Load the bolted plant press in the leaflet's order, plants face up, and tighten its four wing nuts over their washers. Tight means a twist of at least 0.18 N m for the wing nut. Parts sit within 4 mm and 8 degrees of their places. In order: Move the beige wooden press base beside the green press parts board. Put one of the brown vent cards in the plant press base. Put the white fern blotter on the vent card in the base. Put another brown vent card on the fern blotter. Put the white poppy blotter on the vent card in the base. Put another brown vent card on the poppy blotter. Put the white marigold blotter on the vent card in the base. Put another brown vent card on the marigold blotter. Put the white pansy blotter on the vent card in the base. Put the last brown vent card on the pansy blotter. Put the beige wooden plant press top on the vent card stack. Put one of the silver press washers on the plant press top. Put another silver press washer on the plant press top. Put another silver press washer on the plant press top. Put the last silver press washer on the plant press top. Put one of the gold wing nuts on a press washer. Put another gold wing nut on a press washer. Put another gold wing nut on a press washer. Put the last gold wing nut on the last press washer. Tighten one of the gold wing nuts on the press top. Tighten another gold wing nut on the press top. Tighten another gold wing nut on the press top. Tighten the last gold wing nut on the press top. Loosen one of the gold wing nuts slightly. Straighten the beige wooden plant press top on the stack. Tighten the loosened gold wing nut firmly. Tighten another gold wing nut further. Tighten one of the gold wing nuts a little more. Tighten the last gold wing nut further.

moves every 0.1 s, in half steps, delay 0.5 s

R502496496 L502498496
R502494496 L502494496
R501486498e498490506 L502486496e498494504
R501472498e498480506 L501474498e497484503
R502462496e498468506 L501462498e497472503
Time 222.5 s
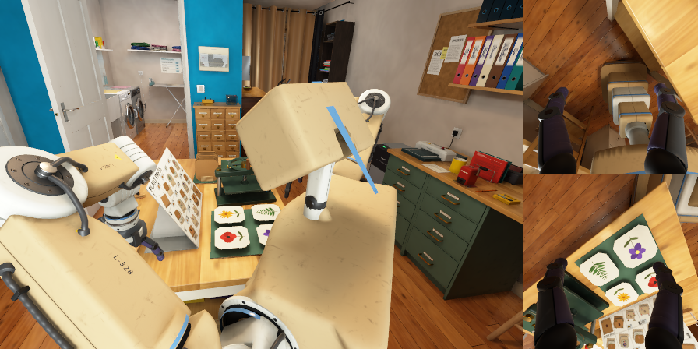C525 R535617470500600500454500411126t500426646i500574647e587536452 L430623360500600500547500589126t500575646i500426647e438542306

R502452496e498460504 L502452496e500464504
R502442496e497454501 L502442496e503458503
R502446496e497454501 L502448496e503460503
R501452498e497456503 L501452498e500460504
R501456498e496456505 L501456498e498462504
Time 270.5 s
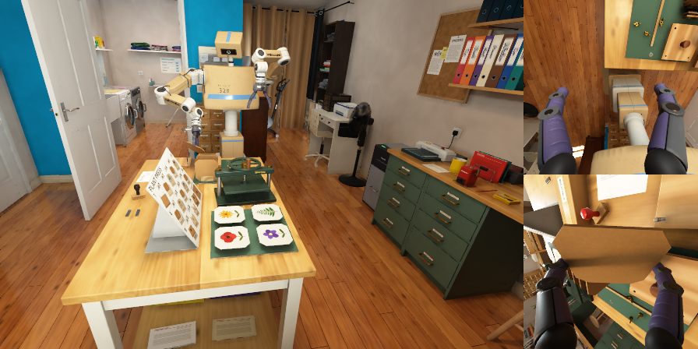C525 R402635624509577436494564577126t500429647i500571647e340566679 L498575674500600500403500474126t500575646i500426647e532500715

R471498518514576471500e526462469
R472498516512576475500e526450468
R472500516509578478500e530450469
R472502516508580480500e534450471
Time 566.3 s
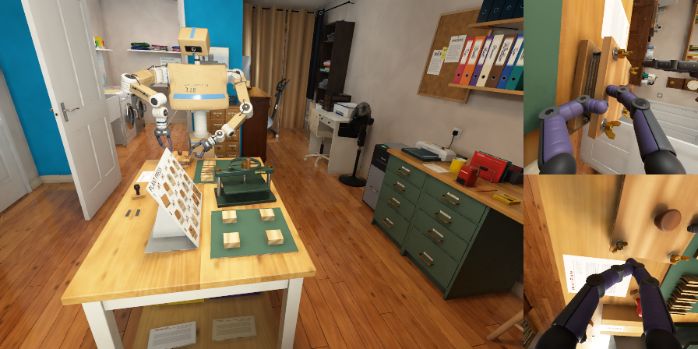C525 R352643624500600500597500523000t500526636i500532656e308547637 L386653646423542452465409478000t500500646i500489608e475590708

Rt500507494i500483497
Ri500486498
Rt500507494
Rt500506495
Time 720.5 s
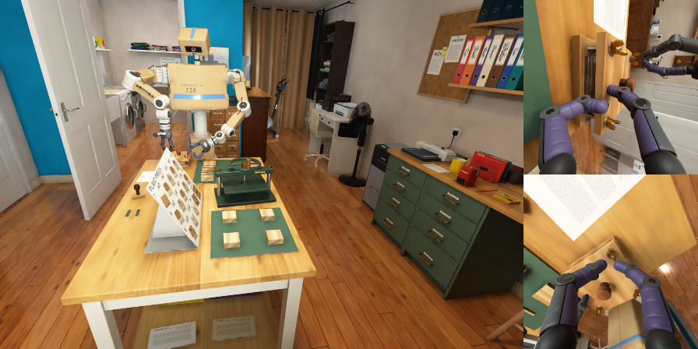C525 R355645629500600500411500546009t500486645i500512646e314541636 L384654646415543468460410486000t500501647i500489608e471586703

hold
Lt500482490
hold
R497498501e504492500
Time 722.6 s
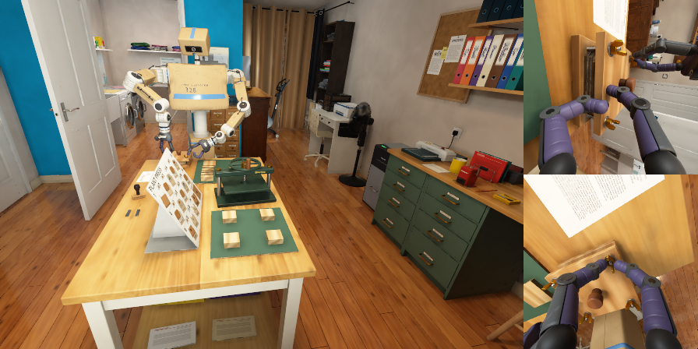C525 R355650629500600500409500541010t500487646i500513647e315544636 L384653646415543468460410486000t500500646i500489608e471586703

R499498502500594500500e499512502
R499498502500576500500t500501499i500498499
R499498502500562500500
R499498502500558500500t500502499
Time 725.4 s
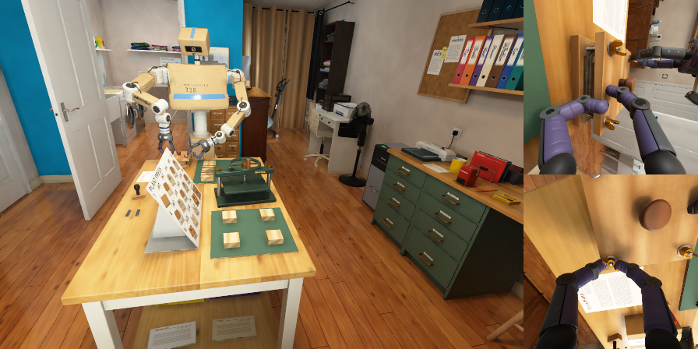C525 R355650629500600500599500485012t500485646i500514647e309558640 L384653646415543468460409486000t500500646i500489608e471586703

R500498500500530500500t500507498i500494498
R500498500500528500500
R500498500498530499500
R500498500498528499500
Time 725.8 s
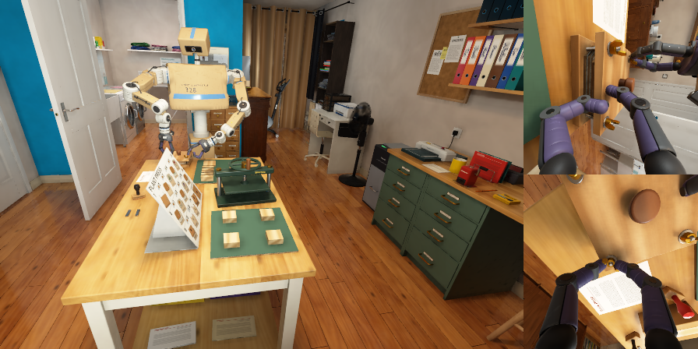C525 R355650629500600500594500467012t500485646i500514647e309557639 L384653646415543468460409486000t500500646i500489608e471586703

R500498500500524500500t500508497
R500498500500516500500i500494497e503494497
R500498500500512500500
R500498500500510500500
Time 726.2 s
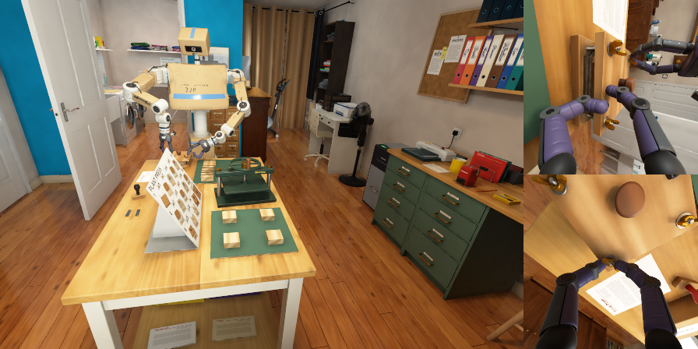C525 R355650629500600500586500449011t500485647i500513647e309558640 L384653646415543468460409486000t500500646i500489608e471586703

R500498500500510500500t500508497e505494498
R500498500500510500500t500509497e505494498
R500498500498510499500e501492498
R500498500498510499500
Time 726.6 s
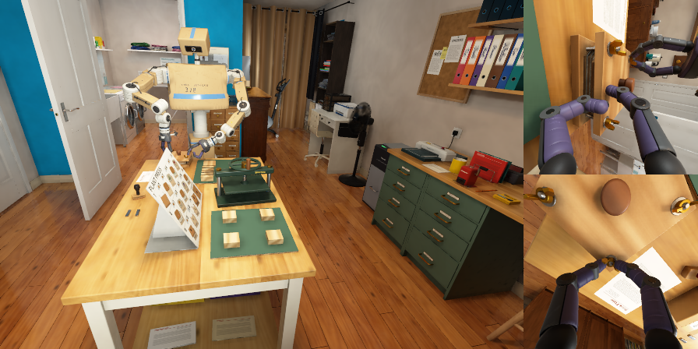C525 R355650629500600500577500436011t500485647i500513647e309558640 L384653646415543468460409486000t500500646i500489608e471586703

R500498500500510500500t500509496
R500498500500510500500
R500498500500510500500i500493497
R500498500500510500500 Lt500483490
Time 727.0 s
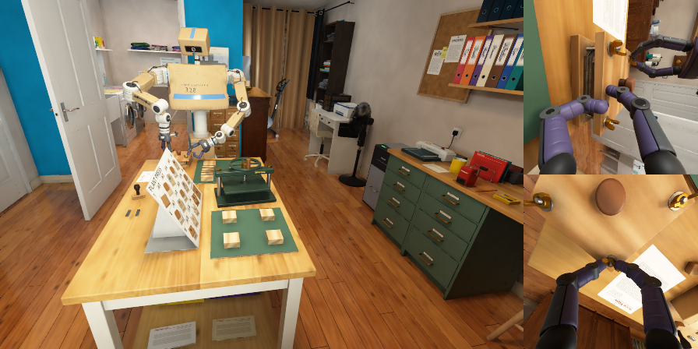C525 R355650629500600500572500430011t500486646i500514647e309557639 L384653646415543468460410486000t500500646i500489608e471586703

R501498498500508500500
Ri500492498
R500496500
hold
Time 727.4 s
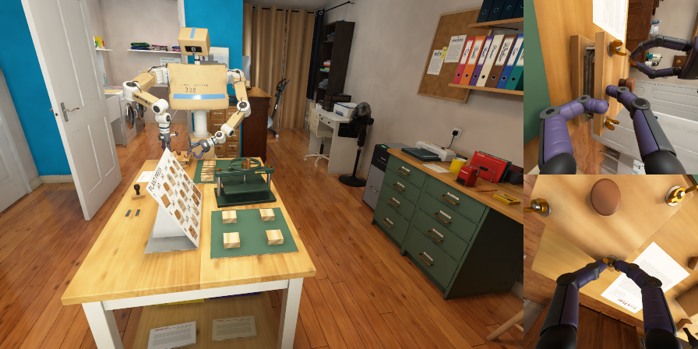C525 R355650629500600500568500427011t500486646i500514647e309556639 L384653646415543468460409486000t500500646i500489608e471586703

Ri500492497
R500498500498502499500
R501498498498512499500
R501498498498522499500i500491497
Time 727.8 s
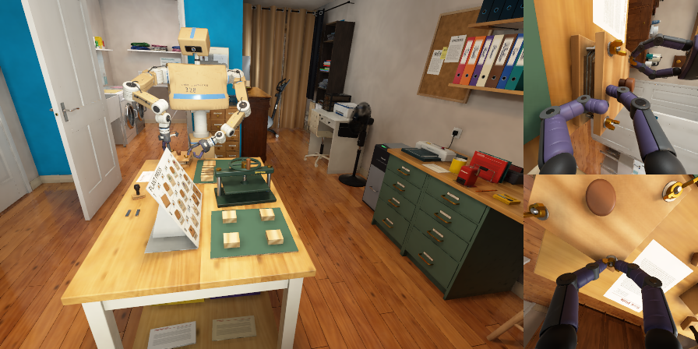C525 R355650629500600500564500423011t500486646i500514647e309557639 L384653646415543468460410486000t500500646i500489608e471586703

R501498498499528502500
R500496500500530500500
R500496500500530500500
R500498500498530499500
R501498498498530499500t500510496
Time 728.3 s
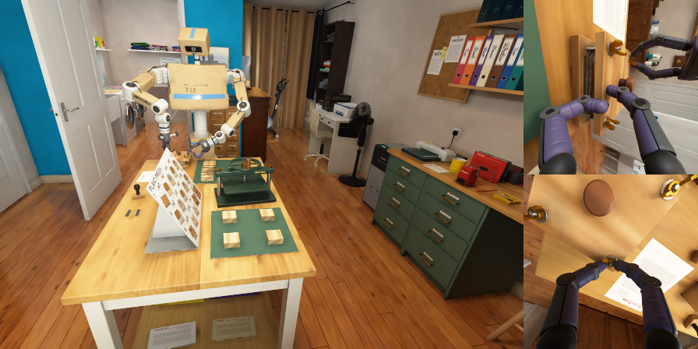C525 R355650629500600500561500420011t500486646i500513647e309557639 L384653646415543468460410486000t500500646i500489608e471586703

R500498500500530500500
R500498500500530500500
R501498498500530500500
R501496498498530499500
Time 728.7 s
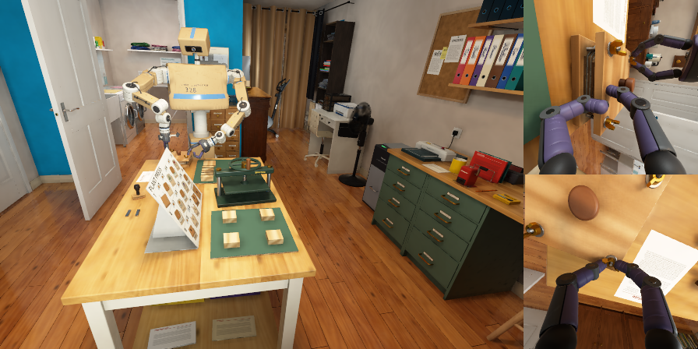C525 R355650629500600500544500410011t500486646i500513647e309558640 L384653646415543468460410486000t500500646i500489608e471586703

R500496500498528499500
R499498502500498500500t500512496 L499498502500500500500
Ri500490496
R500498500i500489496 Lt500484490
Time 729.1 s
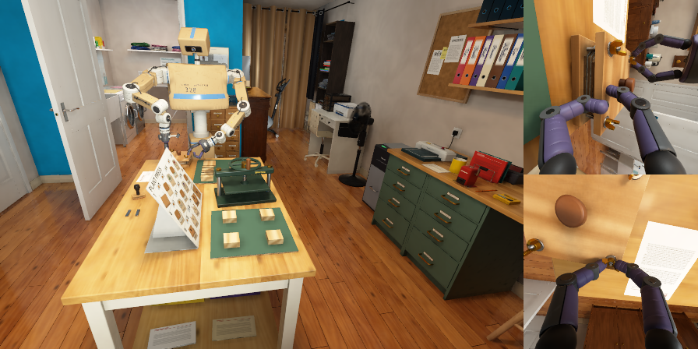C525 R355650629500600500522500403011t500485646i500514647e308559640 L384653646415543468460410486000t500500646i500489608e471586703

Ri500489496
Rt500512495 Lt500489493
R500498500500500500500t500508496i500492496 L507506505
R500498500500482500500t500508495i500493495 L507498503t500490494
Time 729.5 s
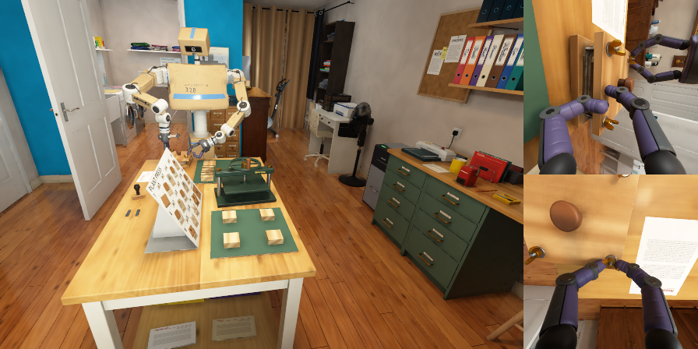C525 R355650629500600500521500402012t500486646i500515647e308560640 L383652646415541468461409486000t500495644i500489608e471586703

R500498500500460500500i500493496 L508488501502498496500t500491495
R500492500499450502500t500507496e507484494 L511486489502494496500
R500484500497448501500t500505497i500495497e508470490 L513488479502490496500t500497498
R501472503500448500500t500503498i500496498e506464490 L510498480502490496500t500501500
R502462505500444500500t500502499i500498499e501464492 L507508488501492498500t500505503
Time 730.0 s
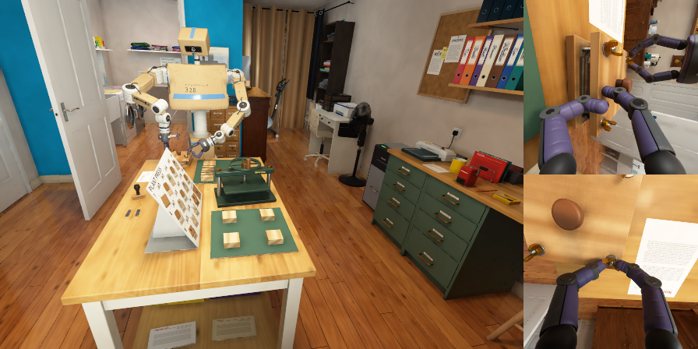C525 R355650629500600500521500402012t500486646i500514647e308559640 L383652646415542468461409486000t500494643i500489608e471585703

R504464510500424500500t500497502i500503502e503468493 L503516497t500510505
R508470512500398500500t500494503i500506503 L504520502t500508504
R511476515502384501500t500494503 L501522503t500506503
R514478519501380503500t500496502 L499520502501500498500t500503502
